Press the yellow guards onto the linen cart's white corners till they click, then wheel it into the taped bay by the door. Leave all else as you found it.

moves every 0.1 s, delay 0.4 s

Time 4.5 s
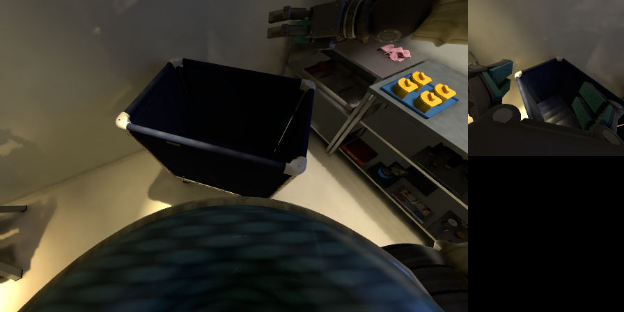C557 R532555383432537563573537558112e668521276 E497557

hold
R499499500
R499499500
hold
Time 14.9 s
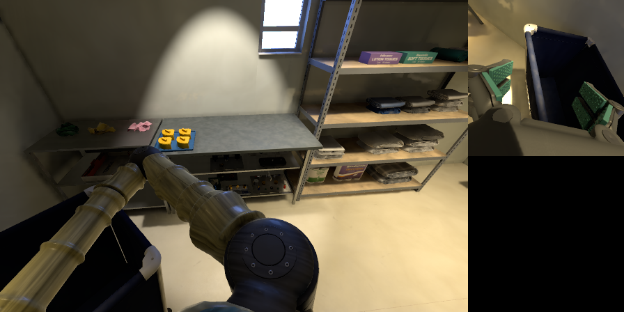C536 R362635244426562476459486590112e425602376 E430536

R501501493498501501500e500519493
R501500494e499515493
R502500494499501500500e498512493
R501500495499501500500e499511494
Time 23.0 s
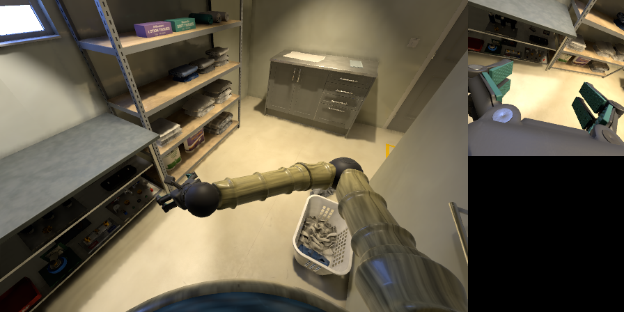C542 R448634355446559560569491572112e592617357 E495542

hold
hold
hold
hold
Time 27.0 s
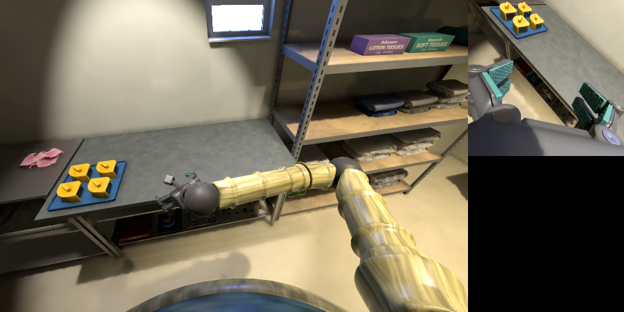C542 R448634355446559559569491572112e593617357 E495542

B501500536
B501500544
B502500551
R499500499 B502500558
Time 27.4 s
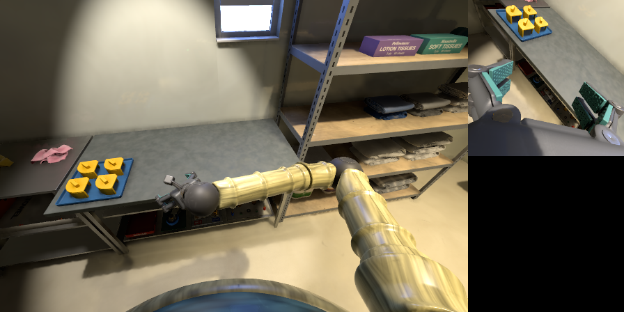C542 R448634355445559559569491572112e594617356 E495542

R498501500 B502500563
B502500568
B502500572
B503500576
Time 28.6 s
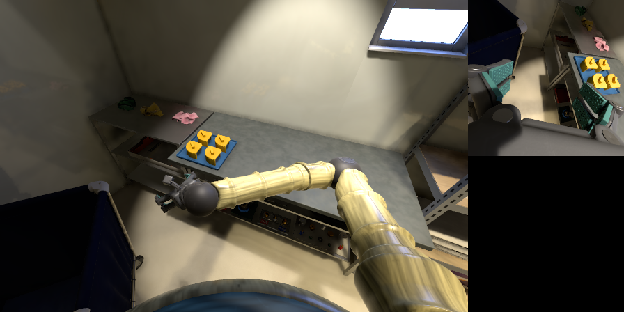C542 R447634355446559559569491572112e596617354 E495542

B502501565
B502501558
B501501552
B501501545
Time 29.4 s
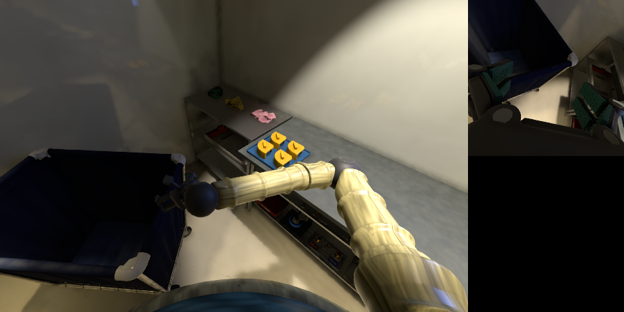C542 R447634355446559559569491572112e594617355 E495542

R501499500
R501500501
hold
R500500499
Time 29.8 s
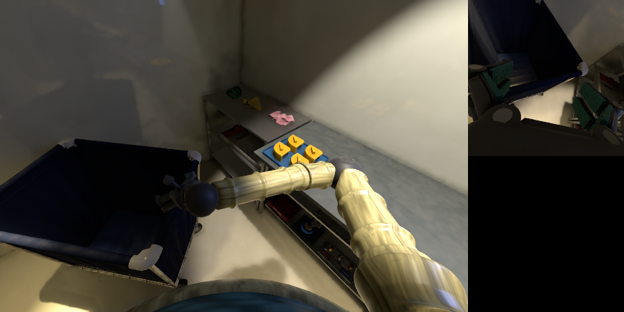C542 R447634355446559559569491572112e593617356 E495542

hold
hold
hold
R510502513500503500500 B500500500
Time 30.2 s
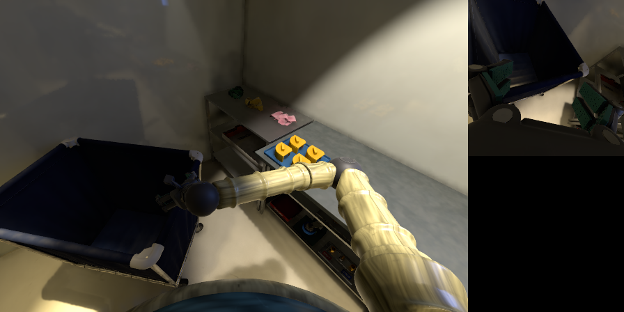C542 R448634355446559559569491572112e592617357 E495542

R521504527500506501500
R532506539500509502500
R539508546500511502500e538502483
R542508548500512502500e538503481
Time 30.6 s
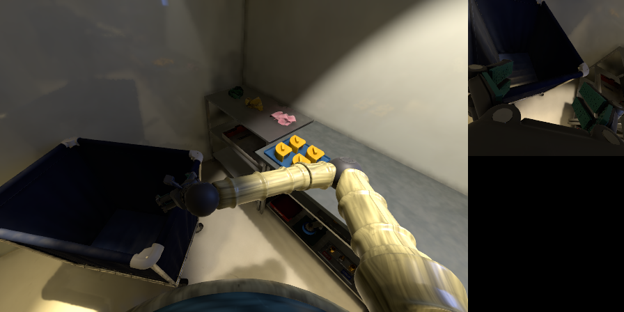C542 R448634356446559560569491572112e593617357 E495542

R542508547500512502500
R544508547500512501500
R546508545501512501500
R548508543501512502500e531499480
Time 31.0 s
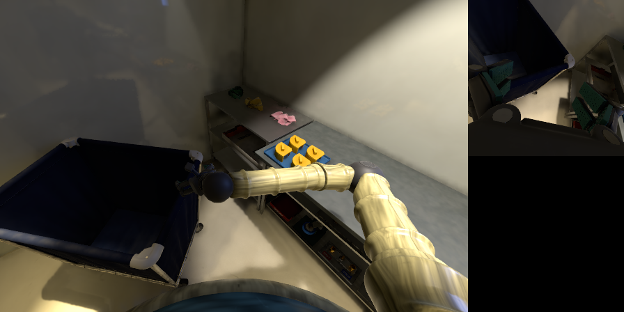C542 R463637374454558567579493561112e606617351 E495542

R549508542501512502500e528500480
R549507539501512502500e527498481
R551508537500512501500e526497481
R554508535499511501500e526495480
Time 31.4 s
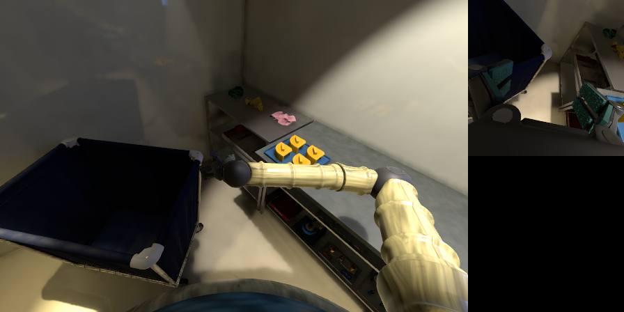C542 R484641394465557574589495546112e622615343 E495542

R555507533497511501500e525493481
R556507530494511501500e522490483
R557508528490511501500e521486485
R558508524487511501500e518484487
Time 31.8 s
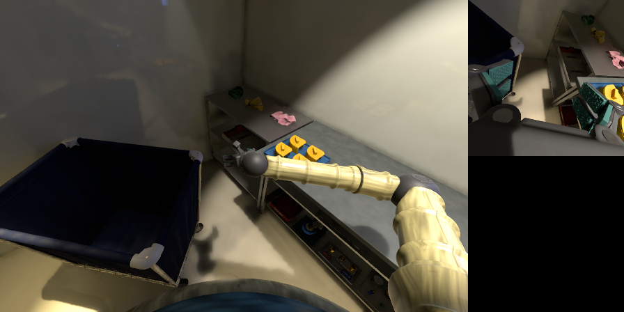C542 R507644411477556579596497529112e634614334 E495542

R559508522483511500500e515483490
R560508521480510500500e512482493
R560507519478510501500e508484496
R561507517476511501500e504485500
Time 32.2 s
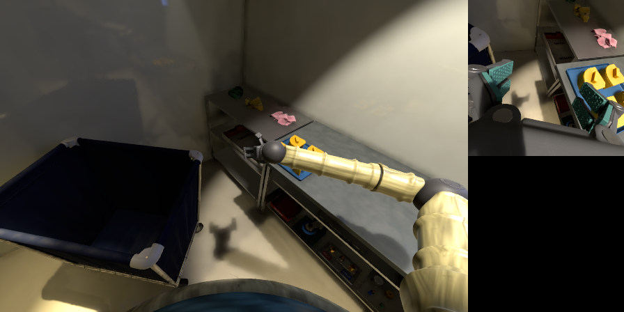C542 R535648425490567573599502511112e646608325 E495542

R560507516474510501500e498487506
R560508514472510501500e493492510
R559507513472510501500e487494516
R549506510475508501500e485495517
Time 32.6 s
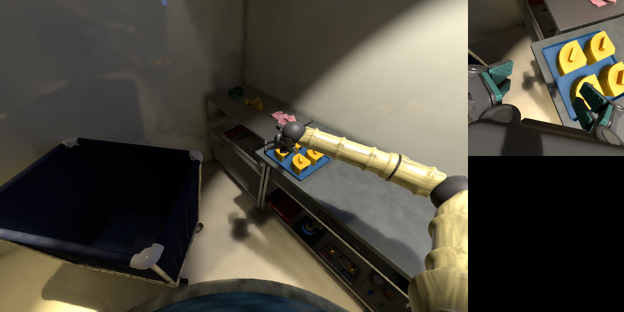C542 R563652434499587548600505494112e650601323 E495542

R537503508480506500500e484496517
R519501504489503499500e489499511
R505500501497501499500
hold
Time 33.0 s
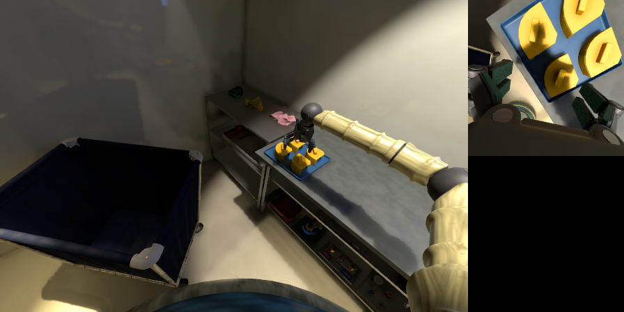C542 R586655439500599514598503480112e648598326 E495542

hold
hold
hold
R498500499
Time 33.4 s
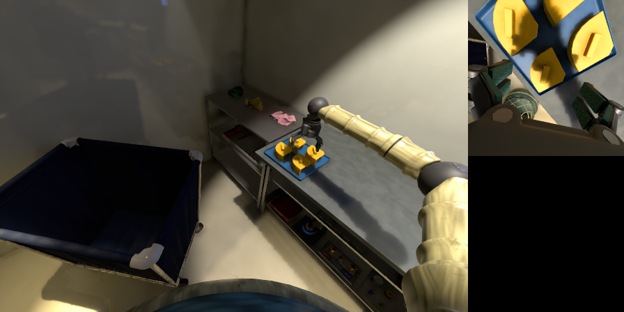C542 R594656440499600500597501475112e644598331 E495542

R498499499
hold
hold
hold
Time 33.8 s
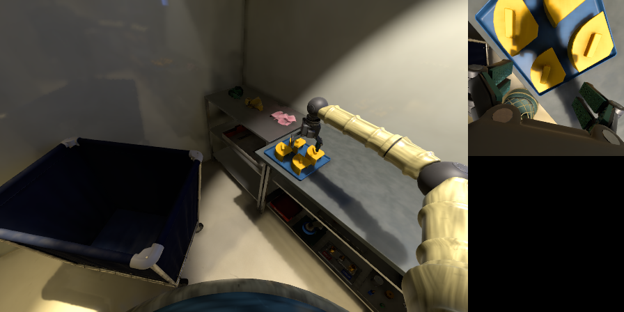C542 R594656440500600500597500475112e644598330 E495542

R498511497500499500460
R498522495500498500460
R498528495500498499460
R499530496500498499460
R499527497500499500464
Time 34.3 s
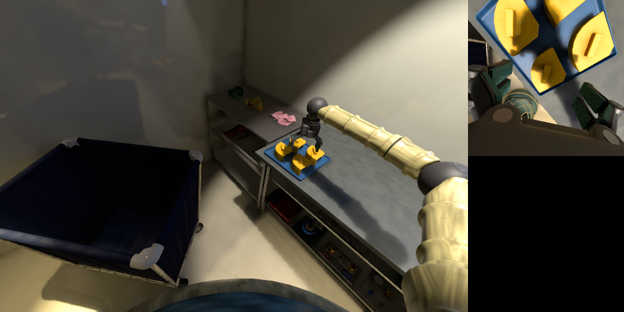C542 R593656440500600500597500475112e644598331 E495542

R499520498
R499511499
R499503500
hold
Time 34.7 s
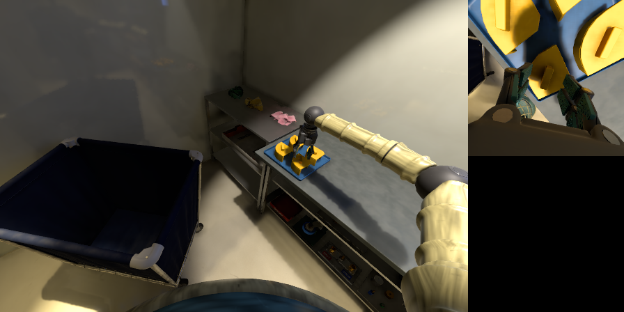C542 R593667438501600500598499478060e644601330 E495542

R499499499500500500460
hold
hold
hold
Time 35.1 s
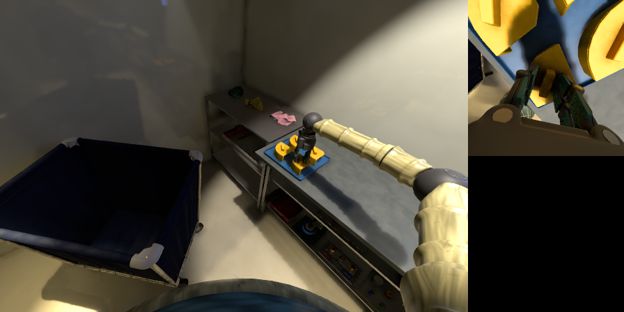C542 R593673438500600500598500478040e643603330 E495542

hold
hold
hold
hold
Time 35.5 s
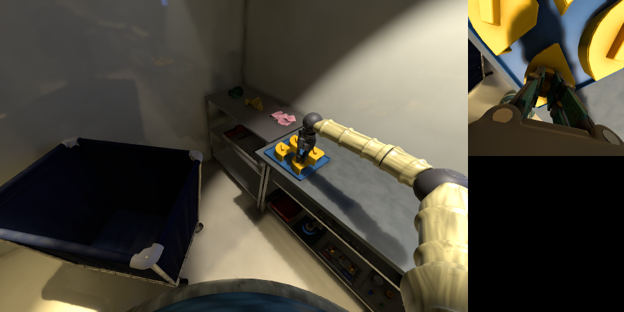C542 R593673438500600500598500478016e643603330 E495542

R500498500
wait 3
R499482499e502496499
R499464499e504491498
R496450499501499500500e505485498
R489448498504497499500
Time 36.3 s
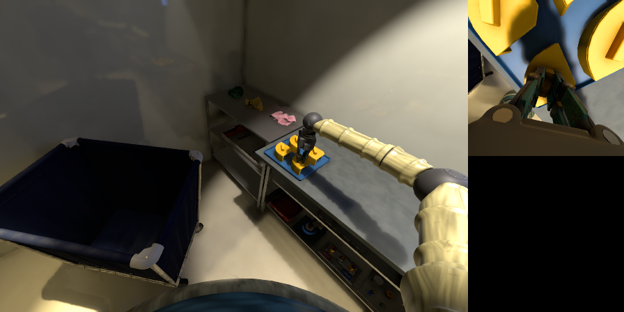C542 R593673438500600500598500478016e643603329 E495542

R472457498511492497500
R453470497519488496500
R441481496524485496500e504500496
R436488495526483496500e501506498
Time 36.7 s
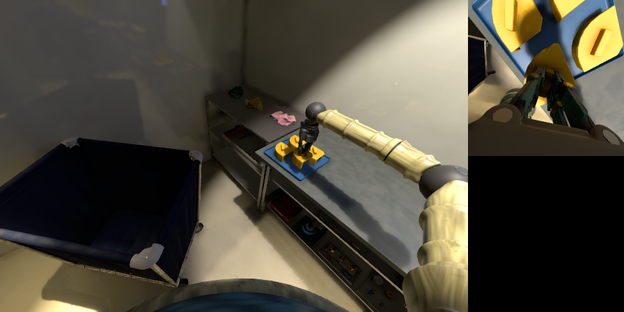C542 R591654438501600503598500481016e645597329 E495542

R435492494526482495500e498510500
R435493494526482495500
R434493492524482496500
R435493488521482496500e488512509
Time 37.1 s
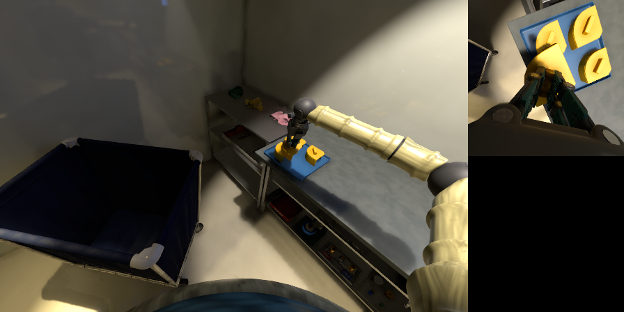C542 R571645437504595532600497499016e647595328 E495542

R435494485519482495500e484513512
R435496483517482495500e481513514
R437496481515483495500e481512514
R437496477513483495500e478509516
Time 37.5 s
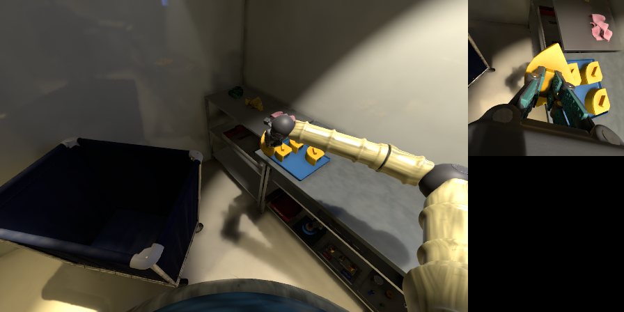C542 R542642434498577564596484522016e644598330 E495542

R439497475510483494500e476507517
R439498473508483493500e472506519
R441499472507484493500e472504519
R442499470505484493500e470500520
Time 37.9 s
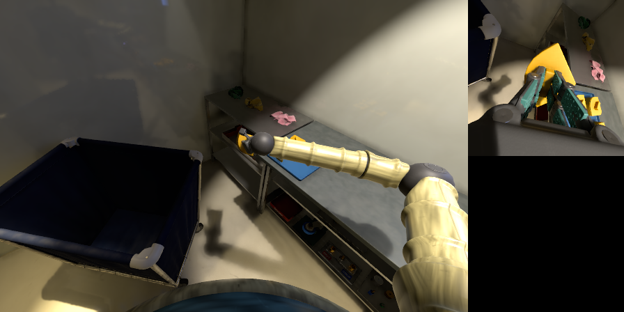C542 R511639425482558580584467543016e634605338 E495542

R444500467503484492500e467495521
R445501465501484490500e466494521
R446504463498483489500
R447506461496482488500
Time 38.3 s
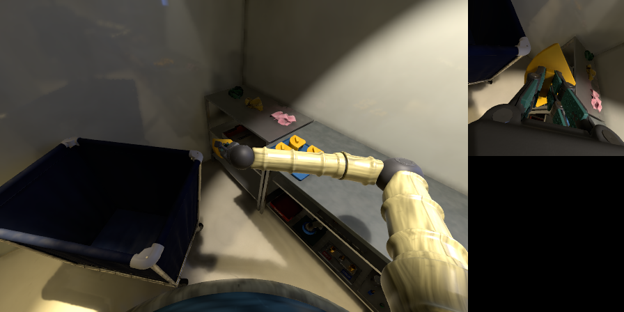C542 R487639415470552580569455556016e624606344 E495542

R449508459495482487500e457481522
R451509458494482486500e453482520
R452511456492482484500e449481519
R454512455490482483500
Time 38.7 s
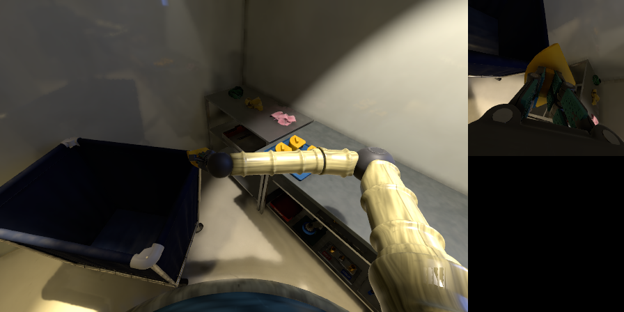C542 R463641399459558570545446571016e609604354 E495542

R456514453489482482500
R458514453489482482500e437481511
R459515452488482481500e434487507
R460516452487481480500e431490503
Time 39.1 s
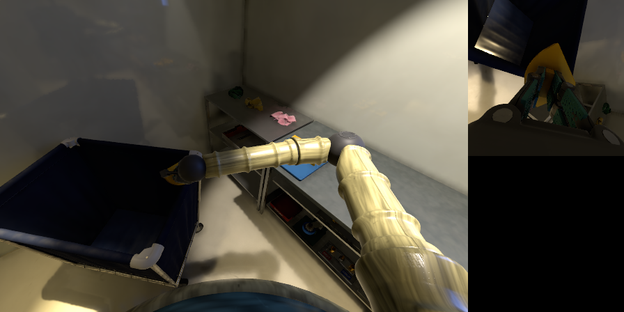C542 R438646378458577549506449586016e581593366 E495542

R461516452486482479500e427494498
R463516452486483479500e427501493
R469514458489485482500e436503490
R478511468491488486500e449506489
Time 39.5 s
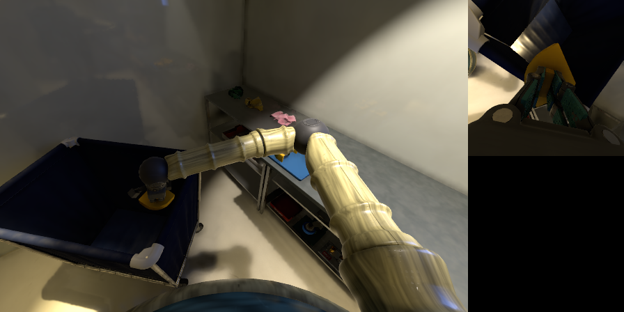C542 R420653357474594523468469590016e551585369 E495542

R489505482495494492500e472504493
R497501495e493502498
R500499500500500501500e500500500
R501499501
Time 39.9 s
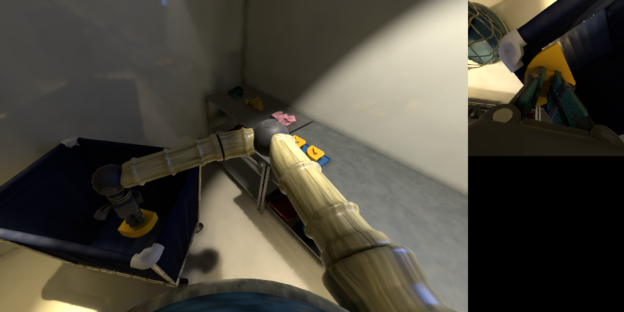C542 R407659340496600503445495583016e529586367 E495542

R501500499
R507502489
R515502479
R522503471
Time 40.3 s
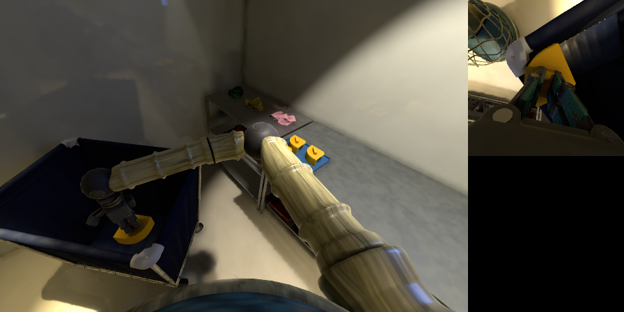C542 R405660337500600500442500582016e521588365 E495542

R524505466499500500500
R521510469e508509501
R517517476e506513500
R510523486e503515499
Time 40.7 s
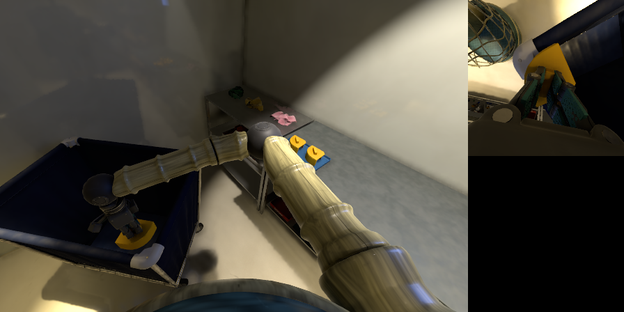C542 R409661331500600501442499582016e523587366 E495542

R503524495
R500515499
R499504500
hold
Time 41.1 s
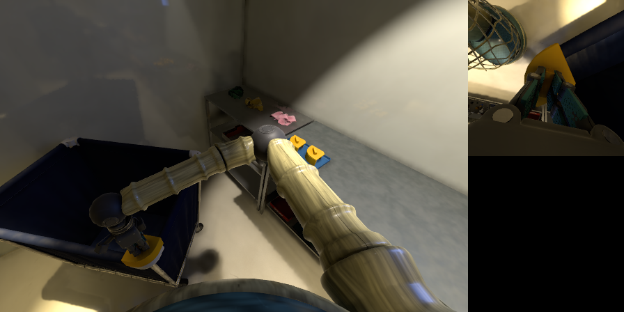C542 R418669319499600500442500582016e527592366 E495542

hold
hold
hold
hold
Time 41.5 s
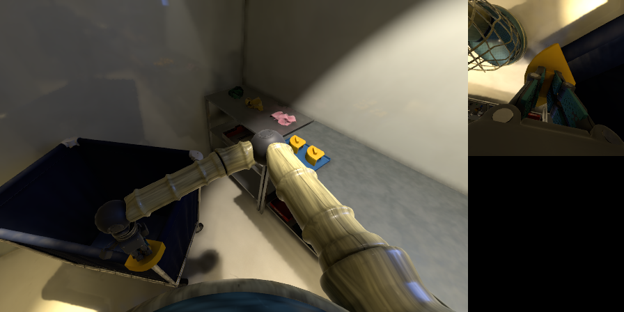C542 R418673318500600500442500582016e527595366 E495542

R501500500
hold
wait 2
R499506499500501500500
R499512498
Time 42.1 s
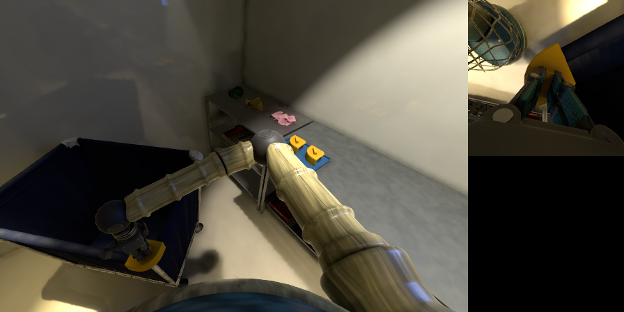C542 R418673318500600500442500582016e527595366 E495542

R500513499
R500510500
R500508500
R500507500
R500508500
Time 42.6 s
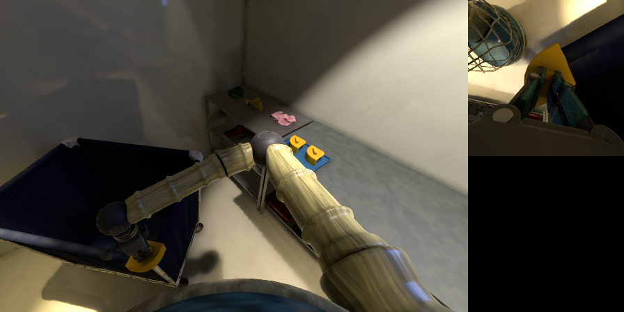C542 R418676318500600500443500582016e527596365 E495542

R500511500500500500500
R500515500
R500519500
R500520500
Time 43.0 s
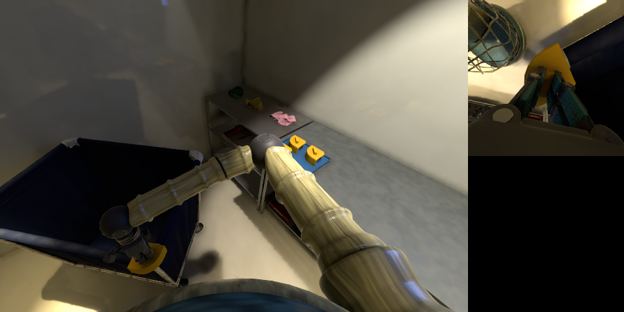C542 R418680318500600500443500582016e526598365 E495542

hold
hold
hold
hold
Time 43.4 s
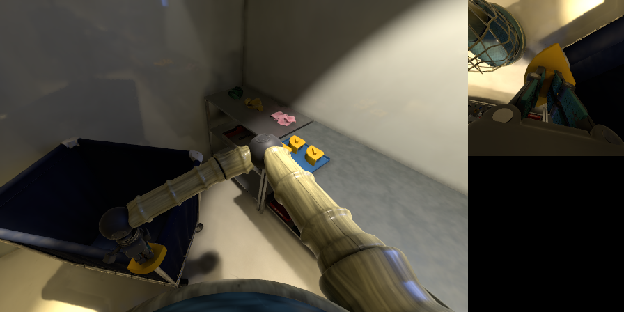C542 R417680319500600501443499582016e525598366 E495542

R501508500e502508499
R501499500e503504500
R501497500
R501496500
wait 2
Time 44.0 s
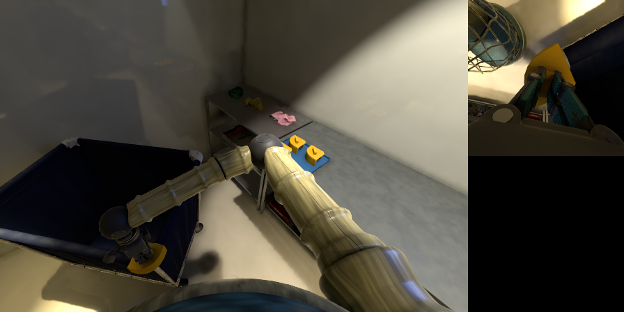C542 R418680318500600500443500582016e526598365 E495542

R500497499499500500529
hold
hold
R500499500500500500500
R500498501
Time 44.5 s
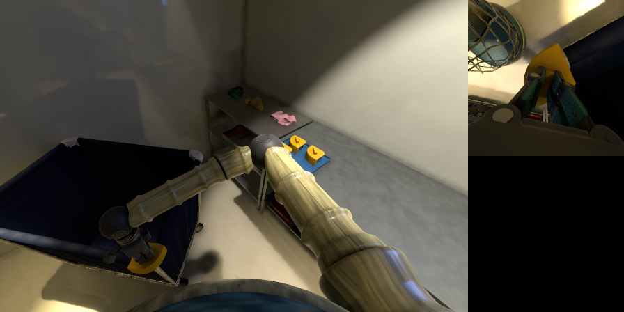C542 R418680318500600500443500582016e526598365 E495542

R500485501
R501471503501501501505
R506467518505506508500
R512471536508512516508e549486510
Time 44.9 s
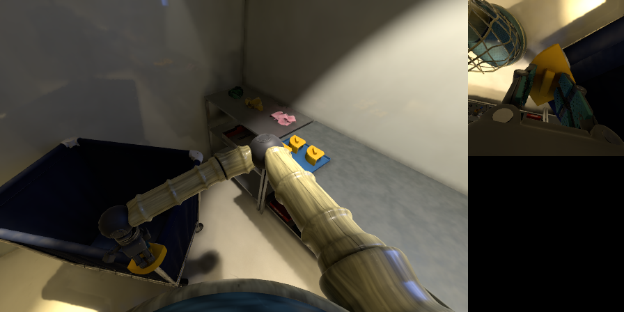C542 R418679318500600500443500582045e526598365 E495542

R517477551511516521500e562496508
R519484557513517524506e567505504
R519486558514518525500e569512500
R520487557514519524506e563520495
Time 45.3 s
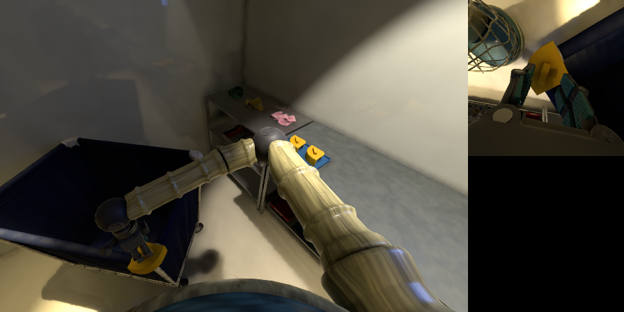C542 R419669322495600504446494584050e531591367 E495542

R523488558513519523500e560523491
R526490557511518521506e556526488
R530492555509518519500e552527485
R533493554508518517505e548526483
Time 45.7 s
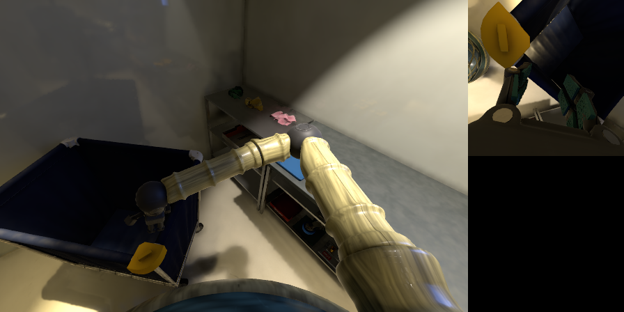C542 R427660345466590527476464590062e559592369 E495542

R535494552506517514500e544522483
R537497550504516513506e539521482
R540498550503517512500e537518482
R541498549502516511505e533514482
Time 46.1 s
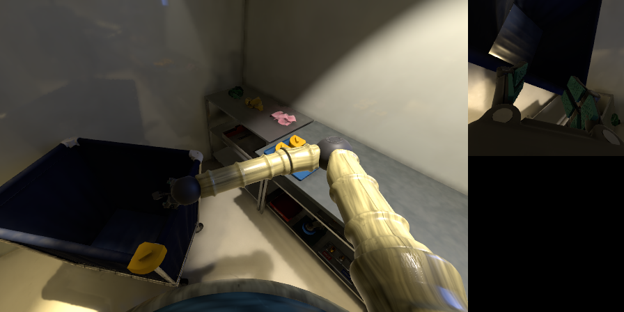C542 R440654373451568555520448583079e589605361 E495542

R541499546500515509500e530509484
R543500545499515508504e528507485
R544501543497515507500e525505486
R546501542495515506504e524501487
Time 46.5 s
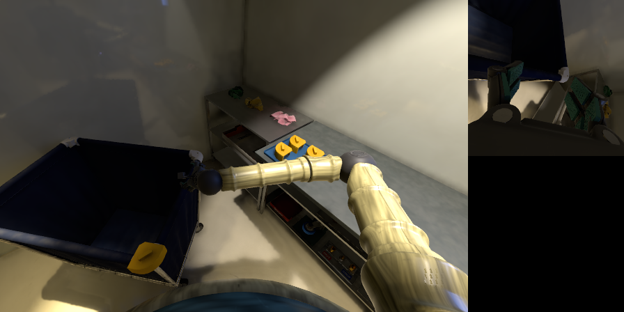C542 R457652395455556570549450571090e605611354 E495542

R548500539493515505500e522495489
R550501537491515505503e520493490
R550501535489515504500e518490492
R552502534487515503500e516489493
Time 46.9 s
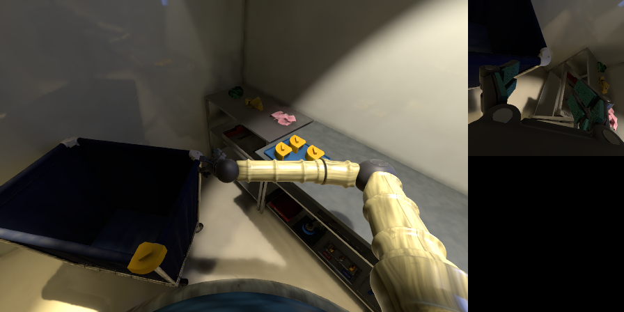C542 R475652412464553576567458561097e614613349 E495542

R552501532486515503500
R553501530485516503504
R554502529483516502500e508487498
R554502527482515502500e506488499
